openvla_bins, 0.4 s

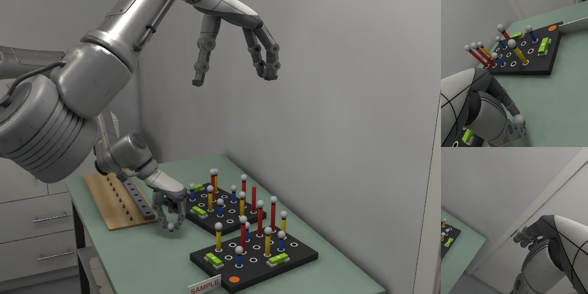R 18 -120 959, 0 93 36, 92 -14 37, 104, tips 9 -10 133, 25 112 135, 7 113 135, -11 113 131. L -133 205 1557, 0 93 36, -99 -6 16, 4, tips 16 -36 134, 17 -66 135, 7 -47 73, -11 -44 65. Base. Camera 792, 0 -93 -36

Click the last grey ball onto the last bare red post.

128 128 128 128 128 128 255 128 128 128 128 128 128 128 128 128 128 128 128 182 82 140 128 99 116 0 128 128 128 128 128 128 128 128 126 128 127 126 128 128 128
